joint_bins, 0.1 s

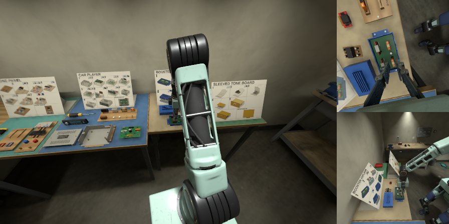R joints -2 37 -14 99 12 46 81, 537 -71 70, 0 1 -100, -99 15 0, 22. Torso joints 376. Base. Head -14 44. Camera -1 115 665, 70 -18 -69, -24 -97 0

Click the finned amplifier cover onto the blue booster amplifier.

127 129 128 121 128 134 130 51 128 128 128 128 128 128
